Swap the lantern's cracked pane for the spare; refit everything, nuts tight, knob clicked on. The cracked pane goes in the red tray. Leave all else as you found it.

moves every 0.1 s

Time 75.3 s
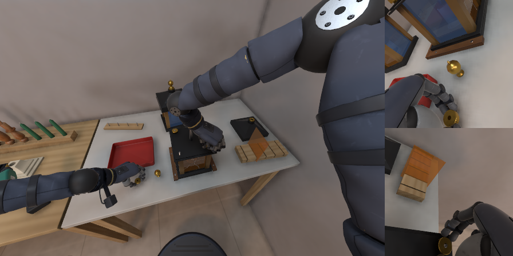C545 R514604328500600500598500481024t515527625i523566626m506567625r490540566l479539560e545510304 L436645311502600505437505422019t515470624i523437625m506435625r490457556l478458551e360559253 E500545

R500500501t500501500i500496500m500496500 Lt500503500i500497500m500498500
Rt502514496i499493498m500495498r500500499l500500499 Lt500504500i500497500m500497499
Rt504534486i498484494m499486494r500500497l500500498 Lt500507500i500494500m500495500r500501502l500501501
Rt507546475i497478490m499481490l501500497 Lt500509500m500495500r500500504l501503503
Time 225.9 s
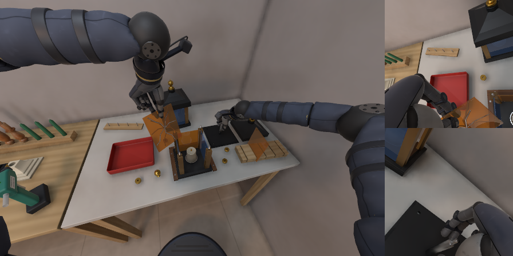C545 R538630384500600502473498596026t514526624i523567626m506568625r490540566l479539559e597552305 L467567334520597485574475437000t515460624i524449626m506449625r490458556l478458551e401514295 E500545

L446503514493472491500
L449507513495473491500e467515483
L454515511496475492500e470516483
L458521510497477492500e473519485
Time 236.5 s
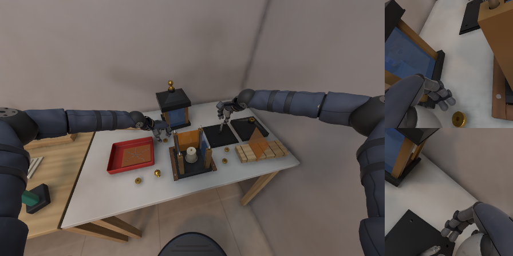C545 R538617384500600502473498596026t514526624i523567626m506568625r490540566l479539559e598546303 L457639370500600500437500422037t515480625i524427625m506427625r490460566l479461560e392553302 E500545

R517484484500481500500 L501521502500501501500t500495500i500504500m500504500
R526479478500474500500t500499500 L502517501i500505500m500505500
R529479474500469500500 L502505500t500495500i500505500m500505500
R531480472501466501500 Lt500495500i500505500m500505500
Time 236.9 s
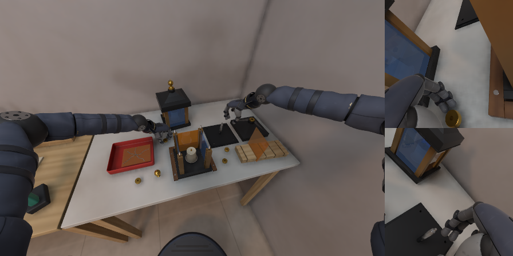C545 R548610375500600502441499581028t515525624i523568626m506569625r490540566l479539559e610546293 L458645371499600500437499423028t515475625i524432625m506432625r490460566l479461560e394556303 E500545

R531483471500465501500 Lt500495500i500505500m500505500
R533487470499463501500 Lt501489497i499505498m500505498
R534490469499462501500 Lt503470488i498515495m499514494r500500497l500500498
R535492469500461501500 Lt503467486i498516494m499515493
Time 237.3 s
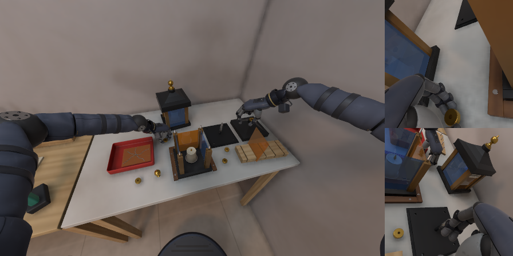C545 R561604362498600502408498540028t515525624i523568626m506569625r490540566l479539559e619552284 L458645371499600500437499423018t516469624i524436625m506436624r490460565l479461559e394556303 E500545

R535492468499461500500 Lt503467485i498518494m499517493r500500497l501500497
R531492471499465500500 Lt503467484i497519493m500517492r500500497
R525493477499471500500 Lt502469486i497517494m500516493l501500498
R516496485499481500500 Lt501473489i497515495m500513494r500500497l500500498
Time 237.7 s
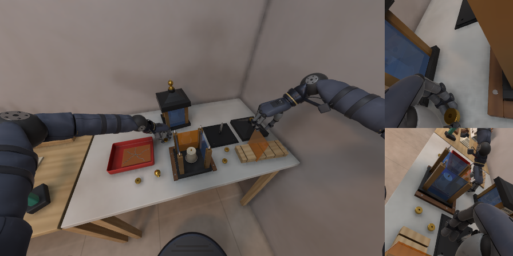C545 R573601352497600501400497496028t515525624i523568626m506569625r490540566l479539559e621554281 L458645371499600500437500423016t516468623i525437625m505437624r490460562l479460556e394556303 E500545

R507498493499491500500 Lt501478491i497511496m500511495r500500497l500500498
Lt500483494i497509497m501508496l500500498
R500500500 Lt500488496i498507498m501506498r500499497l500500498
Lt499490497i499506498m501505498l500499498
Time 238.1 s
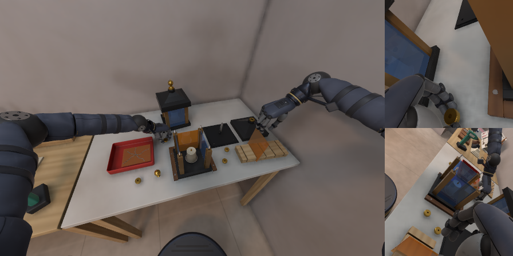C545 R576600349497600500401497483028t515525624i523568626m506569625r490540566l479539559e621554281 L458645371499600500437499423017t516469624i524436625m506436624r491460559l479460553e394556303 E500545

Lm500506498
Lt500485496i498508498m500508497r499499499l500499499
R500500499 Lt501479493i498510497m500511496l500499499
Lt502477491i498511496m500512495r499499499
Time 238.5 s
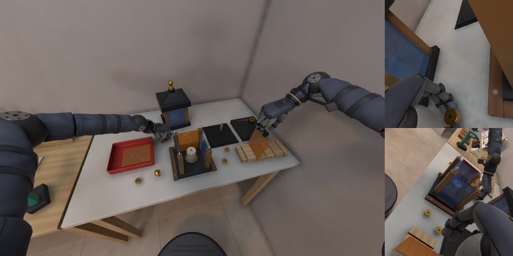C545 R576600349497600500401497483028t515525624i523568626m506569625r490540566l479539559e621554281 L458645371499600500437499423018t515469624i524436625m506436625r490458557l479459552e394556303 E500545

Lt502478492r500499499l500499499
Lt502480493i498511497m500511496
Lr500499499
R501502500 Lt501481493i498510497m500510496
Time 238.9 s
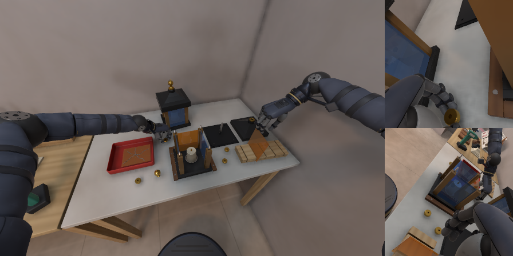C545 R576601349497600500401497483028t515525624i523568626m506569625r490540566l479539559e621554281 L458645371499600500437499423017t516469624i524437625m506436625r490458556l478458551e394556303 E500545

R501510500 Lt501483494i498509497
R501519501499500501500 Lt500485495i498508497m500507497
R501523501e499505501 Lt500487496i499507498
R500522500
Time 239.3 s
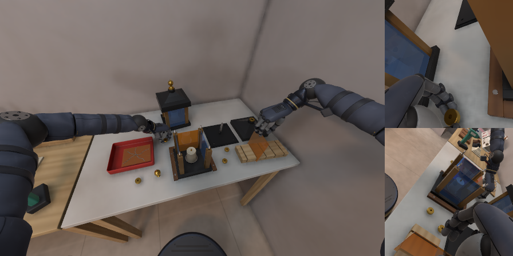C545 R576607349496600499401496483028t515525624i523568626m506569625r490540566l479539559e621556282 L458645371499600500437499423018t515469624i524436625m506436625r490457555l478458551e394556303 E500545

R500521499 Lt500486496
R499519499 Li498508498m499508497
R500511500 Lt501485496
R500504500
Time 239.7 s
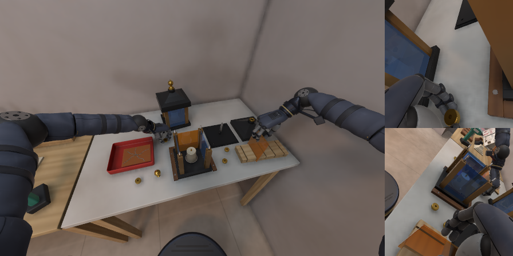C545 R576615349496600499402496483028t515525624i523568626m506569625r490540566l479539559e620558282 L458645371499600500437500423018t515469624i524437625m506436625r490457555l478458551e394557303 E500545

hold
Rt500505500i500494500m500495500 Lt501487496i499506498m501506497
Lt500489496
Ri500494500m500495500 Lt500490497i499505498m501505498
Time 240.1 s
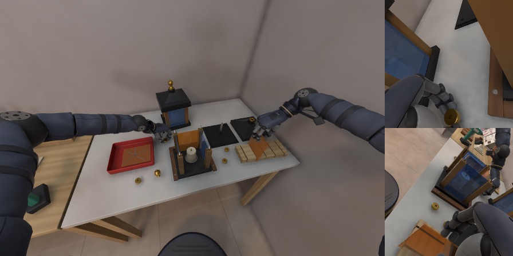C545 R576615349496600499401496483021t515528624i523564626m506565625r490540566l479539559e620559282 L458645371499600500437500423018t515470624i524437625m506436624r490457555l478458551e394557303 E500545

Rt500504500i500494500m500495500 Lt500489497
Ri500494500m500495500 Lt501483494i499508497m500508497
Rt500503500i500494500m500495500 Lt501479493i499510497m499510496
Rt500504500i500494500m500495500 Lt502478492i498510497
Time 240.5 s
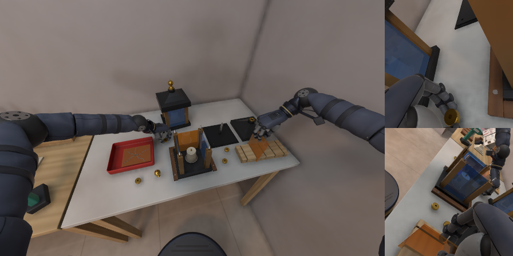C545 R576615349496600499401496483011t515532624i524557626m506559625r490540566l479539559e620559282 L458645371499600500437499423017t515469624i524437625m506436624r490457555l478458551e394557303 E500545

Rt500504500i500494500m500495500 Lt502478492i498511497m499511496
Rt500504500i500495499m500495500 Lm500511495
Rt500504500m500495500
Rt500501500m500498500 Lt501480493
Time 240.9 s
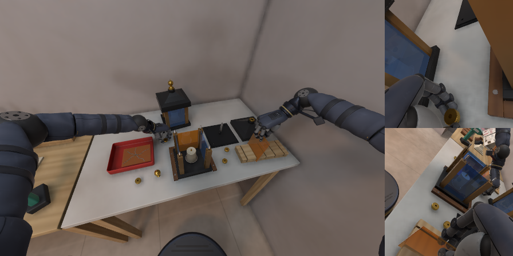C545 R576615349496600499401496483002t515536624i524552626m506553626r490540566l479539559e620559282 L458645371499600500437499423017t516469624i524437625m506436624r490457555l478458551e394557303 E500545

Rt500504499i499496499m500499499 Lt501481493i498510496m500510496
Rt501508497i499494498m500498497r500500497l501501498 Lt501482494i498509497m500509497
Rt501510496i498493498m500496497 Lt501484495m500508497
Rr500500497l501500497
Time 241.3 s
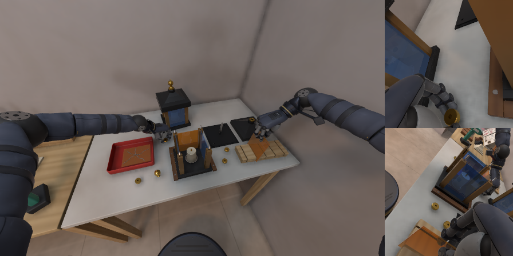C545 R576615349496600499401496483000t515537624i524551626m506552624r490540563l479540558e620559282 L458645371499600500437499423017t515469624i524437625m506436625r490457555l478458551e394557303 E500545

R500497500t501510497i498493498r500500497l500500498
R500486500m499497499l500500498
R500474500r500500497l500500498
R500465500
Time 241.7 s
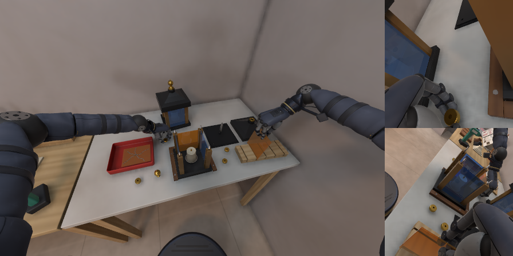C545 R576609349496600499401496483000t515537624i524550626m506551624r490540560l479540555e621557282 L458645371499600500437499423017t515469624i524437625m506436625r490457555l478458551e394557303 E500545

R500464500r500501497l500501498e501486499 Le500500501
R499477500
Ri499496498l500501498
R500500500r499501498l500501498
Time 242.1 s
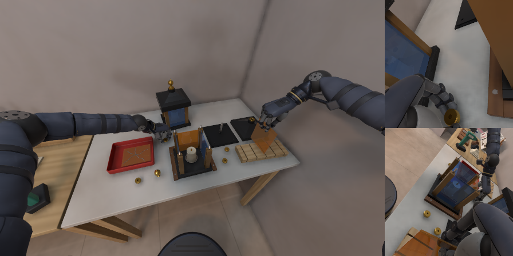C545 R576599349496600499401496483000t515537624i524549625m506552625r490541558l479541553e621553282 L458644371499600500437500423017t515469624i524437625m506436625r490457555l478458551e394556303 E500545

hold
R498497499
R491488497500496500500i499498499r500502499
R484476495500491500500
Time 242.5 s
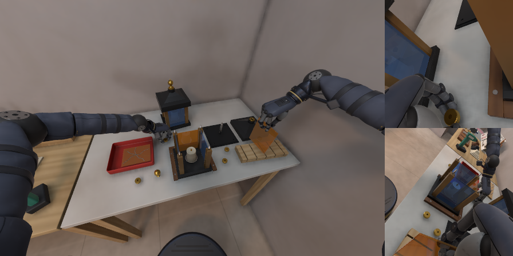C545 R576599349496600499402496483000t514536624i524548625m506552625r490542556l478541551e620552282 L458644371499600500437499423017t515469624i524437625m506436625r490457555l478458551e394556303 E500545

R476465492500487500500
R471459491500484500500
R470457490500483500500e484480518
R469459490499482500500
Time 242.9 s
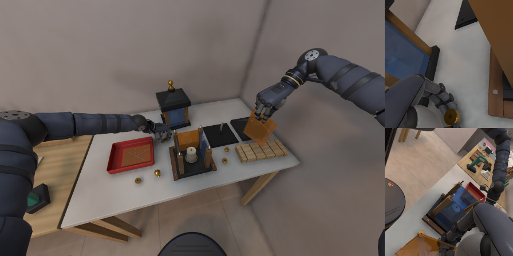C545 R564581345496600498408496460000t514536624i523548625m506552625r490543556l478542551e615546288 L458645371499600500437499423017t515469624i524437625m506436625r490457555l478458551e394556303 E500545

R466463489499481500500
R463470488500479500500
R459477487500477500500
R456484486500475499500t503512496e469488523
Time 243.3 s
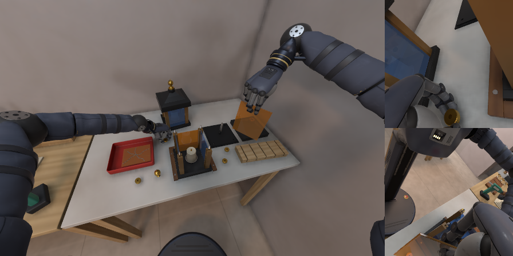C545 R548568340497600497425496434000t514536624i523548625m506552625r490543556l478541551e605541297 L458645371499600500437499423017t515469624i524437625m506436625r490457555l478458551e394556303 E500545

R452491485499474499500e464489524
R450496484499472500500e461492523
R449499483499471500500
R449499483500471500500
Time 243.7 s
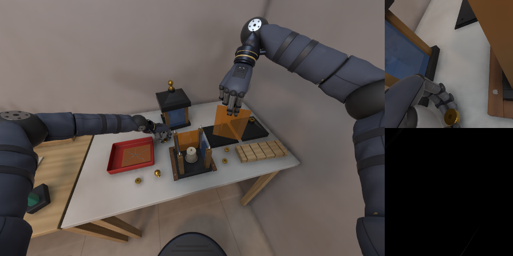C545 R527566333500600496457496410000t514536624i523548625m506552625r490543556l478541551e589537307 L458645371499600500437499423017t515469624i524437625m506436625r490457555l478458551e394556303 E500545

R448501483500471500500e449496519
R449501484500472500500e446487514
R453504485500474500500e450481507
R461508487500478500500e456483503
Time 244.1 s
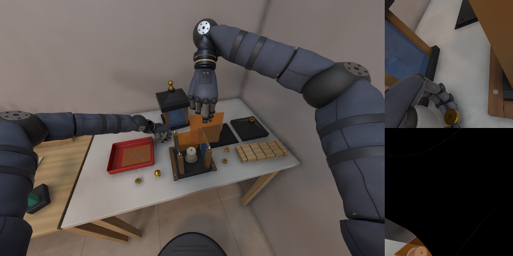C545 R506567327502600496497496400000t514537624i523548625m506552625r490543556l478541551e567533313 L458645371499600500437499423017t515469624i524437625m506436625r490457555l478458551e394556303 E500545

R477513492500487500500e474494502 L500500500
R491517497500495500500e491504502
R500520500e501508502 Lt500483494m500509496
R502518500500500501500
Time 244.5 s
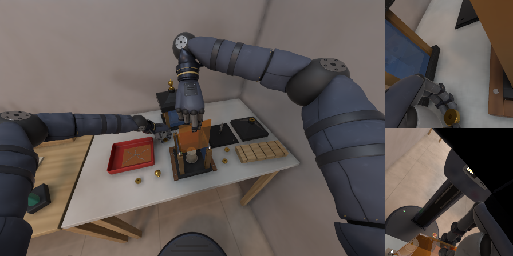C545 R500574325503600496510496401000t514537624i523548625m506552625r490543556l478542551e560533314 L458645371499600500437500423017t515469624i524437625m506437624r490457555l478458551e394556303 E500545

R501510499
Lt501482494i498510497
hold
hold
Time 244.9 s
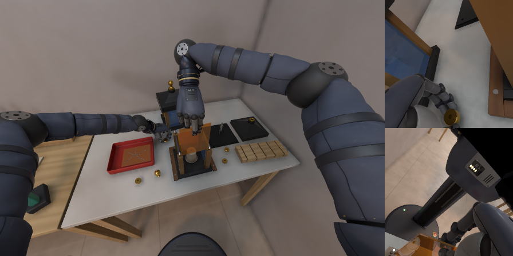C545 R500576324502600496510496401000t514537624i523548625m506552625r490543556l478541551e561534314 L458645371499600500437500423017t515469624i524437625m506437624r490457555l478458551e394556303 E500545

R500500499501503500500
R500500498501505500500
hold
hold
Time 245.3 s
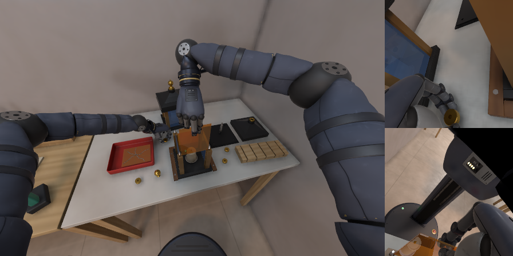C545 R500577324502600497505497400000t514537624i523548625m506552625r490543556l478542551e562534314 L458645371499600500437499423017t515469624i524437625m506437624r490457555l478458551e394556303 E500545

Rt504512496i500499499
hold
R500500500
R500503500501501501500
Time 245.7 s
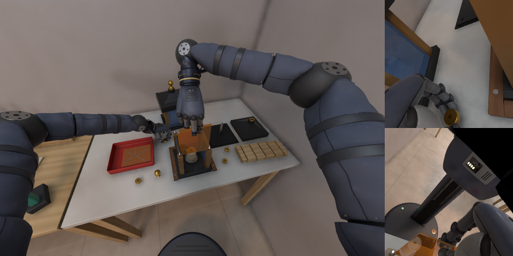C545 R500577324502600497505497400000t515537624i524548625m506552625r490543556l478541551e562534314 L458645371499600500437500423017t515469624i524437625m506437624r490457555l478458551e394556303 E500545

R500506499
R500506499
R500506499
hold
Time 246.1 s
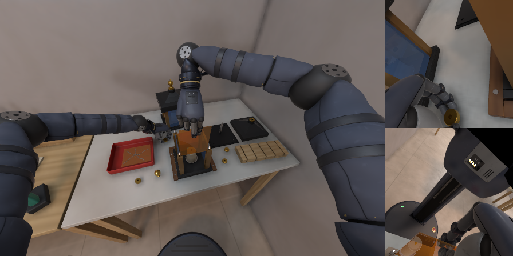C545 R500579324501600498504498400000t515537624i524548625m506552625r490543556l478541551e563535314 L458645371499600500437499423017t515469624i524437625m506437624r490457555l478458551e394556303 E500545

hold
hold
R498509500
R498518500
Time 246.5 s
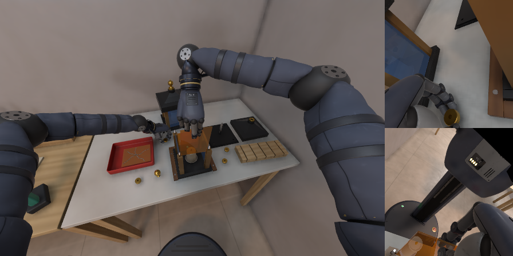C545 R500581324501600498505498400000t516537624i524549625m506552625r490543556l478542551e563536315 L458645371499600500437500423017t515469624i524437625m506437624r490457555l478458551e394556303 E500545

R499528500e502512502
R499534501e500514503
R498540500t499512497i499497499e500518503
R497549499e498525504
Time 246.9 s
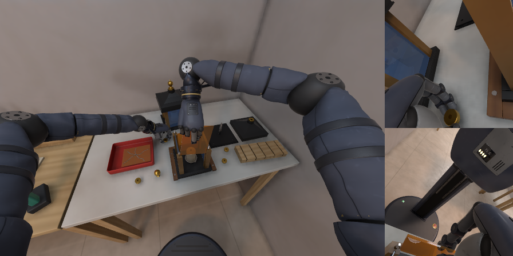C544 R499591325498600500505500400002t515530626i522544623m506549623r491543553l478541551e564539316 L457645371499600500437500423017t515469624i524437625m506437624r490457555l478458551e394557304 E500545

R498554500t501521495i500501500e497528504
R498540502i498494497m500498499e495520503
R500534500t499511496i498493497e496516502
R503540500t500513496i499495498m500497499
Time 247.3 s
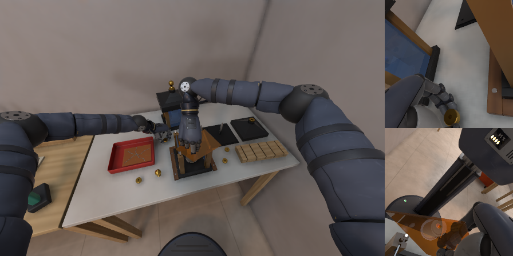C544 R500606325501600499505499400000t517534625i523547625m506549623r490543554l478541551e564547318 L458644372499600500437500423017t515469624i524437625m506437624r490457555l478458551e395556305 E500545

R504540503
R499519504
R498506500
R499501498
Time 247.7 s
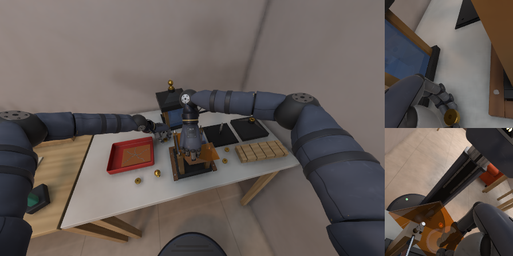C545 R500613324501600497504497400000t517535625i524548625m506548623r490543555l478541551e563553316 L458645371499600500437499423017t515469624i524437625m506437624r490457555l478458551e394556303 E500545

hold
hold
hold
hold
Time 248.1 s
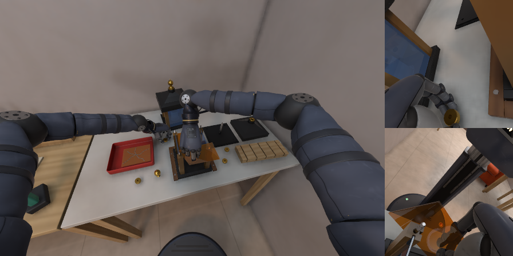C545 R500614324501600498504498400000t517535625i524548625m506548623r490543555l478541551e563553317 L458645371499600500437499423017t515469624i524437625m506437624r490457555l478458551e394556303 E500545

Rt500507498i499498499m500499500
Rt500501500i500501500m500499500
Rt500499500i500502501m500502500
Rt500498500i500503501m500503500
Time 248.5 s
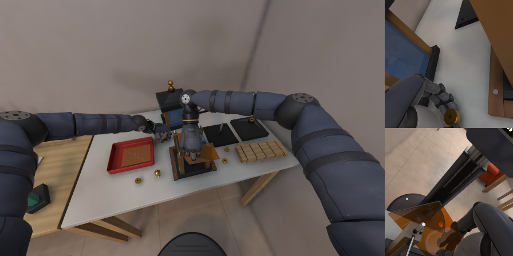C545 R500614324501600498504498400001t517532625i524549625m506549623r490543555l478541551e563553317 L458645371499600500437499423017t515469624i524437625m506437624r490457555l478458551e394556303 E500545

Rt500497499i500504501m500505500
Rt499493499i500511500m500510501r500499502l500499501
Rt499490499i501519501m500515501r500496504l500499504
Rt499494500i500514500m500513502r500499505l500499503
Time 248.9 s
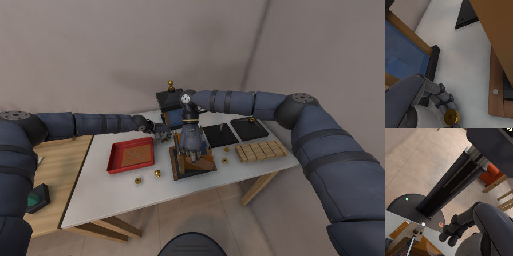C545 R500613324501600498505498400022t516524624i524562626m506562624r490541558l478540554e563553317 L458645371499600500437500423017t515469624i524437625m506437624r490457555l478458551e394556303 E500545

Rt499500500i500509499r500499503l501499505
Rm500503501r500501505l501499504
Rl501499504
Ri500501500
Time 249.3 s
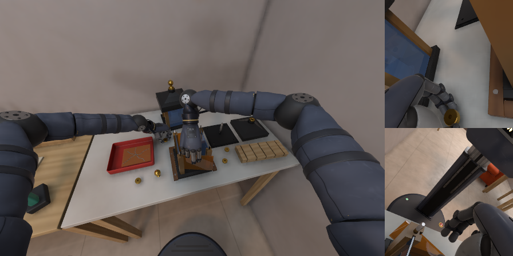C545 R500613324501600498505498400026t515526624i524567625m506567625r490541564l479539559e563553317 L458645371499600500437500423017t515469624i524437625m506437624r490457555l478458551e394556303 E500545

R500492500r500500502
R500479500
R500470500r500499501e501482499
R500467499r500499501e502480498
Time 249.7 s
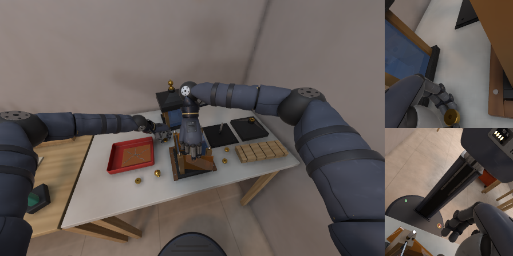C545 R500605324501600498505498400026t515526624i524567625m506567625r490541565l479539559e563549316 L458645371499600500437499423017t515469624i524437625m506437624r490457555l478458551e394556303 E500545

R500474499e502485498
R501487500
Rm500501500
R500501500
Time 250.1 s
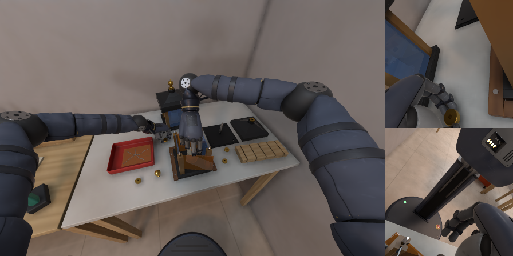C545 R500599324501600498505498400026t515526624i524567625m506567625r490540566l479539559e564545316 L458645371499600500437500423017t515469624i524437625m506437624r490457555l478458551e394556303 E500545

hold
hold
R500485500
R501472501500501500500
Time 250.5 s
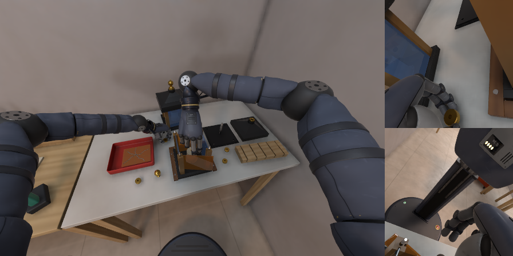C545 R500595324501600498505498400026t515526624i524567625m506568625r490540566l479539559e564544316 L458645371499600500437499423017t515469624i524437625m506437624r490457555l478458551e394556303 E500545

R504474506501508500500
R508485512501518500500e516492496
R514496519500528500500e526496494
R517503525500535500500e531501493
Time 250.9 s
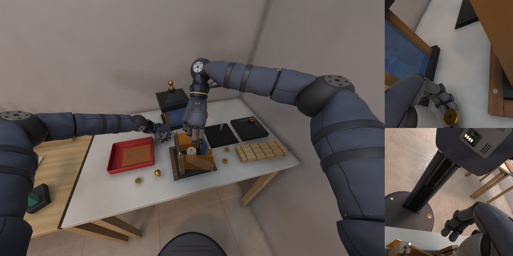C545 R504590330501600498474499403026t515526624i524567625m506568625r490540566l479539559e570541315 L458645371499600500437500423017t515469624i524437625m506437624r490457555l478458551e394556303 E500545

R519506527500538501500e535503491
R519506528500539501500e534503490
R518505527501539500500e533501488
R517505527501539500500e531500487
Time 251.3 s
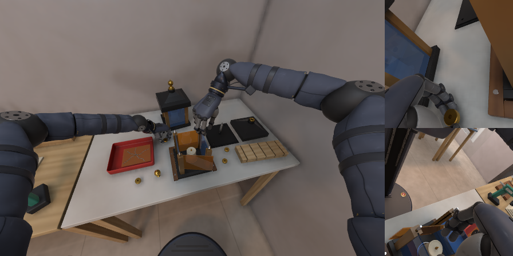C545 R511593342499600499425499433026t515526624i524567625m506568625r490540566l479539559e584542310 L458645371499600500437500423017t515469624i524437625m506437624r490457555l478458551e394556303 E500545

R518505527501539500500e530500486
R518505527501539500500e527498486
R518506527500539500500e525497485
R518507527500538500500e521495486
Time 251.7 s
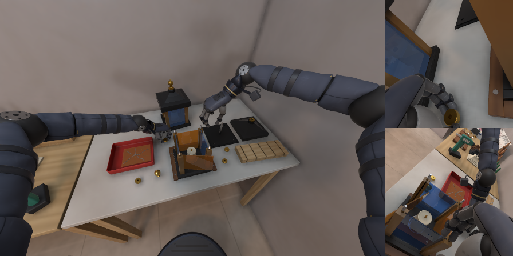C545 R519595354499600499401499485026t515526624i524567625m506568625r490540566l479539559e595541305 L458645371499600500437500423017t515469624i524437625m506437624r490457555l478458551e394556303 E500545

R518508527501538500500e518493487
R518510527501539500500e515491488 Lt501483495i498511496
R518513526501539500500e509488491
R517516527501539500500e502484494
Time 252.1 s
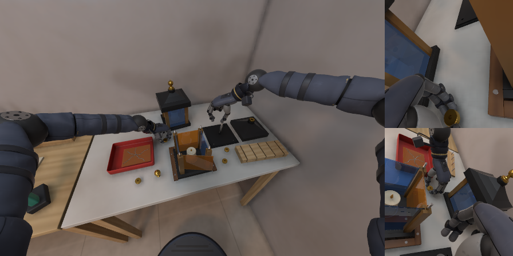C545 R527600366499600500409499541026t515526624i524567625m506568625r490540566l479539559e601537300 L458645371499600500437500423017t515470624i523438625m506437624r490457555l478458551e394556303 E500545

R517518527501539500500
R517520527500538499500e490484502 Lt501481494
R516522526500537499500e482484507
R515524525500535499500e476484510
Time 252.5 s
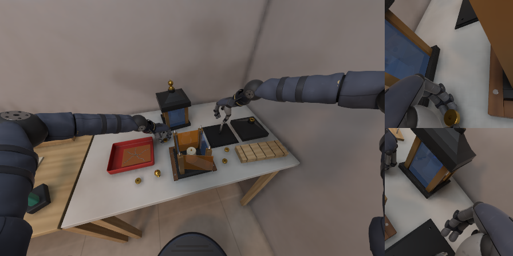C545 R534609377499600500445500583026t515526624i524567625m506568625r490540566l479539559e597531300 L458645371499600500437499423017t514470624i523438624m506437624r490457555l478458551e394556303 E500545

R514522522501531499500e478493511
R512519519501526499500e486506510
R508514512501517499500e493509507
R503506505500508499500e497506504
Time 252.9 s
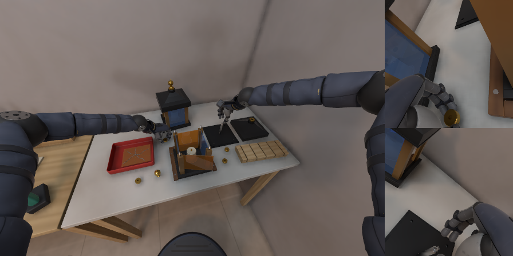C545 R538616383500600501472499596026t515526624i524567625m506568625r490540566l479539559e591531304 L458645371499600500437499423017t514470624i523438624m506437624r490457555l478458551e394556303 E500545

R500501501e499501501
hold
hold
R500507500
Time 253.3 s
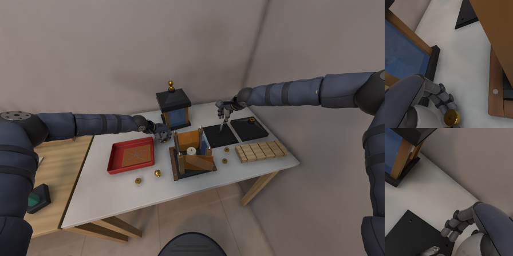C545 R538617384500600500474500597026t515526624i524567625m506568625r490540566l479539559e591532305 L458645371499600500437500423017t514470624i523438624m506437624r490457555l478458551e394557303 E500545

R500516500e504518503
R500522500500499500500e506524503
R501522501e506524502
R500521500e505524502
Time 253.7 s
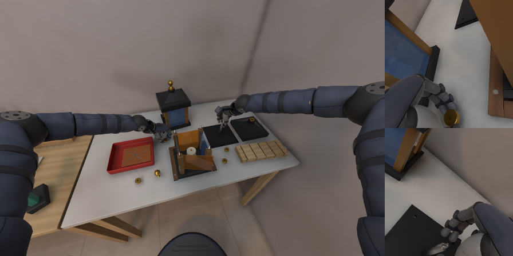C545 R538625384500600500473500596026t515526624i524567625m506568625r490540566l479539559e592540306 L458645371499600500437499423017t514470624i523438624m506437624r490457555l478458551e394556303 E500545

R500520500e505524501
R500514500e502515501
Re501506500 Lt503481493m500508497
hold
